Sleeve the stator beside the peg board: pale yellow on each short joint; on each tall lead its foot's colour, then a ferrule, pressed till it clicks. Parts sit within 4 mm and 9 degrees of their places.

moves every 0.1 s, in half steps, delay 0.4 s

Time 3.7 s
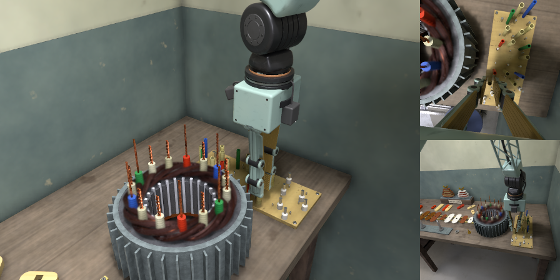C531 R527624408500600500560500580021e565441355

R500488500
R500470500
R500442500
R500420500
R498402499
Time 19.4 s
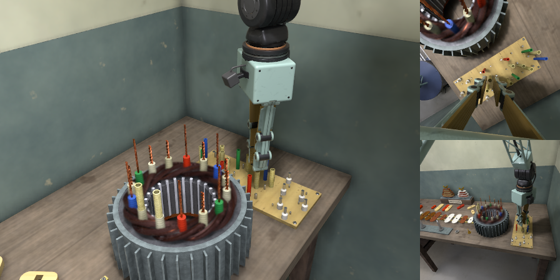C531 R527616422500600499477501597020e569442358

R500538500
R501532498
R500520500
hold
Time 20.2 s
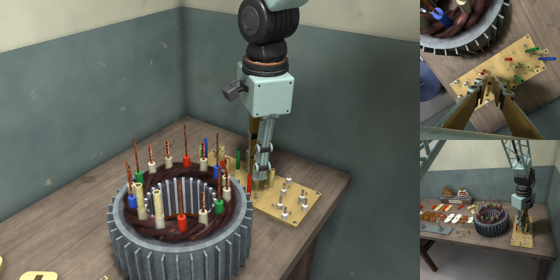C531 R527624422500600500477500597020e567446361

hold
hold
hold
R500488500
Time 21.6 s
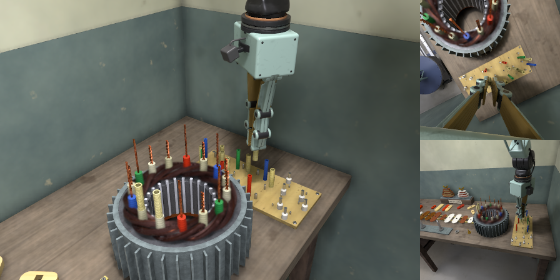C531 R524600420499600501467499594011e572433352

R428434455498468499500
R422444448498468499500
R418452446498468499500
R416460443497470501500
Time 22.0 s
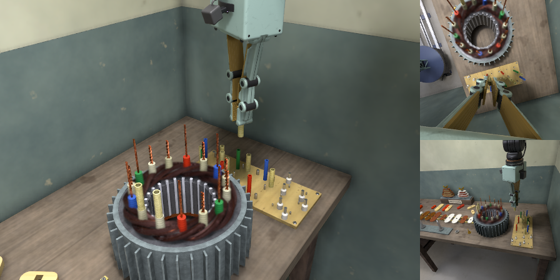C531 R514581413500600501449499586011e571424340

R412468441497470501500
R412478441497470501500
R408488440499472502500
R410504440499476502500
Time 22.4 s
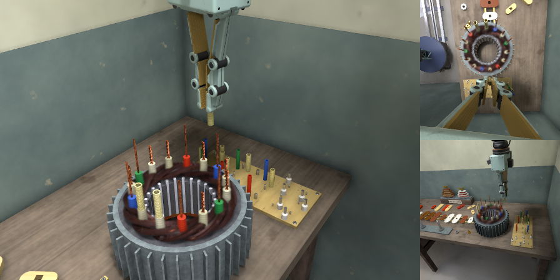C531 R497569402501600501430500572011e566421331

R414516442499478502500
R427538452497482501500
R445548461498486504500
R467546480
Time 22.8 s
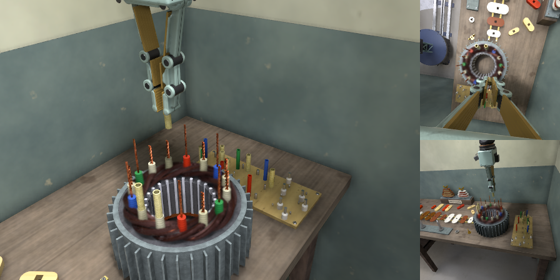C531 R478565390501600501417500556011e557422324

R488534493498498504500
R500516500
R502508501
hold
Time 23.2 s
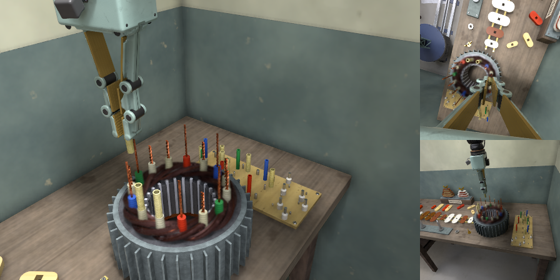C531 R464573380501600501411501545011e546428320

hold
R500506500
R500510500
R500518500
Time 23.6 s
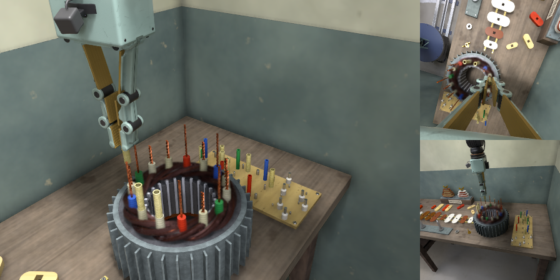C531 R463576380500600500411500545011e545430321

R500524500
R500538500
R500548500
R500542500
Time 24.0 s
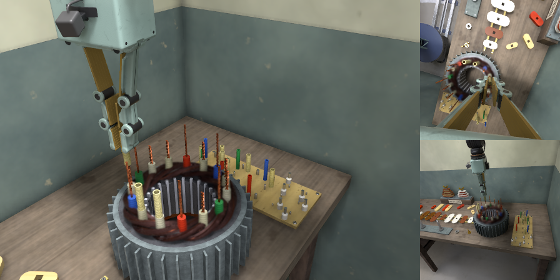C531 R463577380500600500411500545011e545430321

R500528500500500500510
R500512500
hold
hold
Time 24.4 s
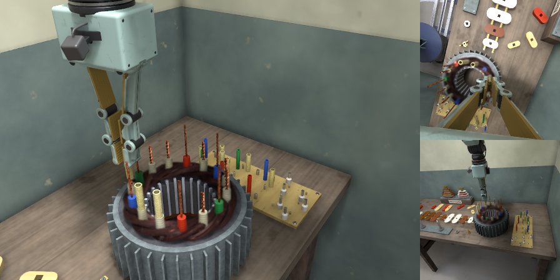C531 R463586380500600500411500545011e542433323

hold
hold
hold
hold
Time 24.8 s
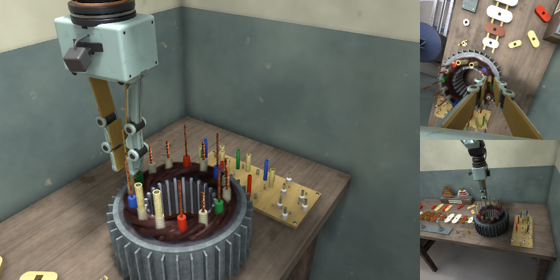C531 R464588380500600500411500545021e541435324

hold
R500486500
R500470500
R503444503
R509430510
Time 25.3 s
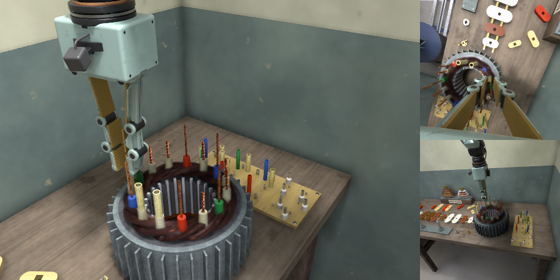C531 R463588380500600500411500545021e541435324

R526432531500500500500
R546446552
R560470573
R571486584
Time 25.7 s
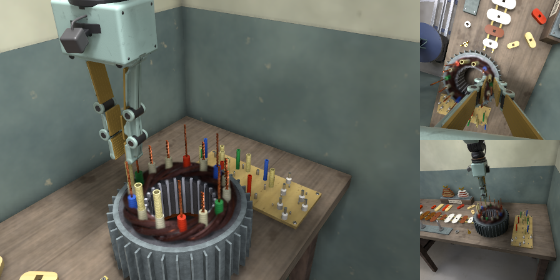C531 R464580381500600500411500545021e543432322

R574506587
R571520589
R570530586
R569538583
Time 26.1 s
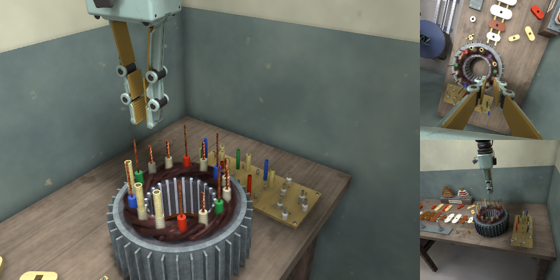C531 R474570392499600500411500545021e551427325

R568548581
R563560577
R559570571
R553578564
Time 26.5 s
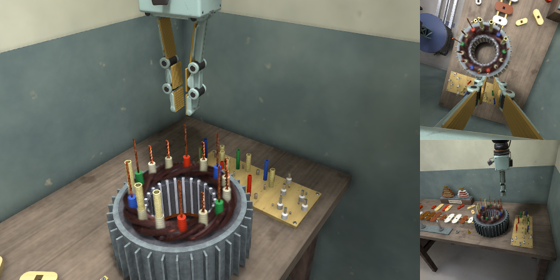C531 R489574410499600499411500545021e559429336

R544592551
R532600537
R517602520
R507594509
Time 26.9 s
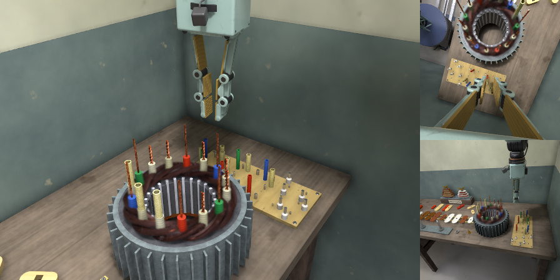C531 R503587426500600498411500545021e563436348

R501572503
R498546499
R499518497
hold
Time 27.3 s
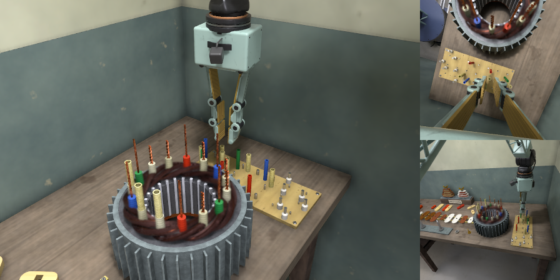C531 R509605433500600498411501545021e563447359

R500500500
hold
hold
hold
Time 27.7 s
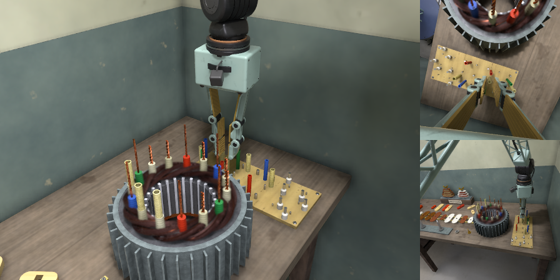C531 R509616433500600499411500545021e560453362

R500514500
R500530500
R500538500
R500534500
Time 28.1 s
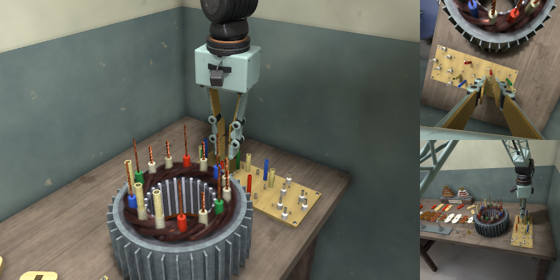C531 R509616433500600500411500545021e560453362

R500518500
hold
hold
R500500500500500500489
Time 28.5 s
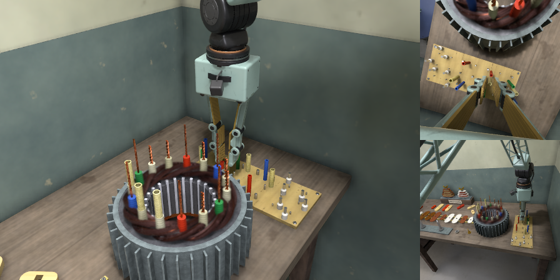C531 R509622433500600500411500545021e559456364

hold
hold
hold
hold
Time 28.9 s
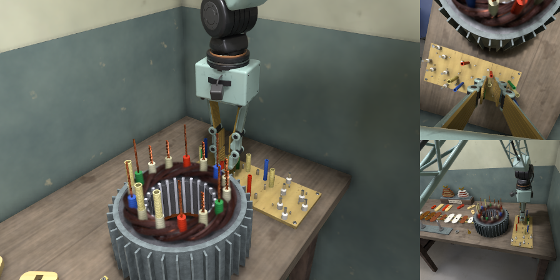C531 R509624433500600500411500545021e559457364

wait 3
R500488500
R500472500
R500444500500502500500
R501422498500506500500
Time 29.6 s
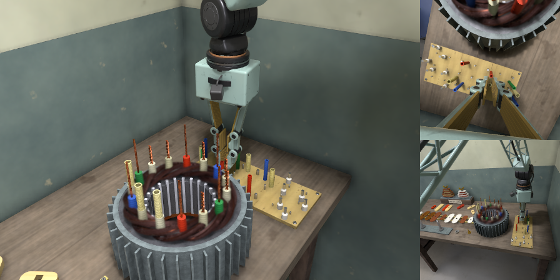C531 R509624433500600500411500545011e559457364

R499404493500510500500
R498396488500516500500
R495394481498520499500
R495396470498522499500
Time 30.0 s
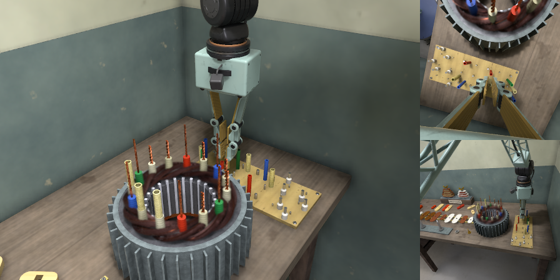C531 R509616433500600500411500546011e560454362

R492402458498524499500
R490406446498526499500
R487416434497528497500
R485428422497528497500
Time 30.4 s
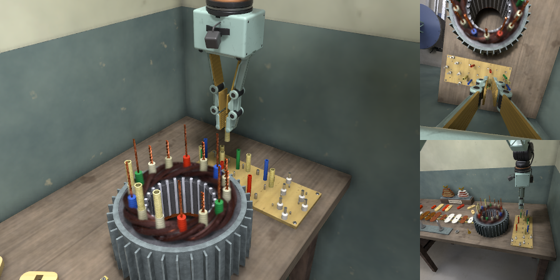C531 R508594430499600501417499556011e565441354

R483440411496528498500
R484452404498528499500
R482466399496528498500
R481478395496526498500
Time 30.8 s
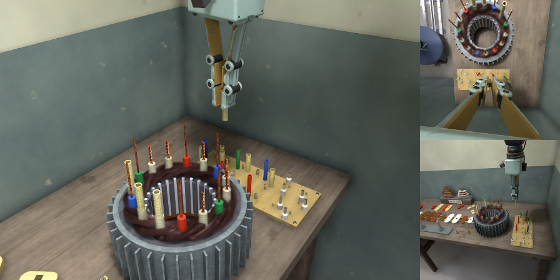C531 R506575418500600501430499572011e568427342

R482492393496526498500
R481502390496524500500
R480514394496522500500
R482524399496520498500
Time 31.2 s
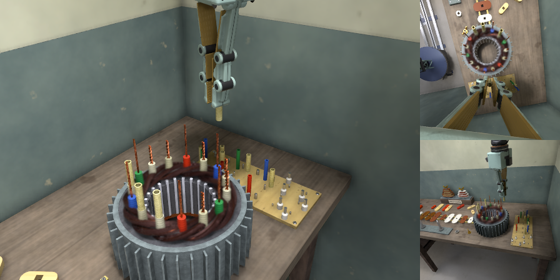C531 R502566398500600502446499584011e570416327

R485536407496516498500
R486544425496512500500
R492540453
R497530477
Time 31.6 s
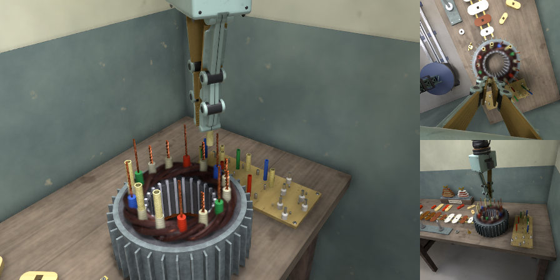C531 R498566375500600502462498592011e569410314

R499518493
hold
hold
hold
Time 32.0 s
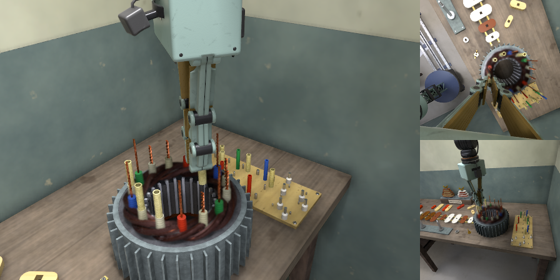C531 R496574362500600501469499595011e565409309

R500504500
R500510500
R500518500
R500524500
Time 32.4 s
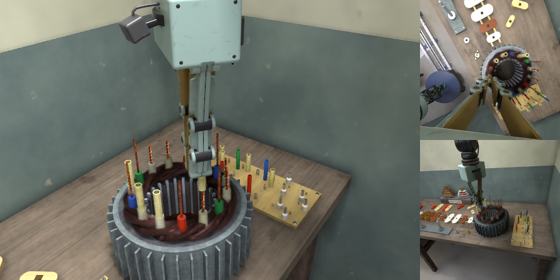C531 R496576361500600500468500595011e564410309

R500538500
R500548500
R500544500
R500528500502500501509
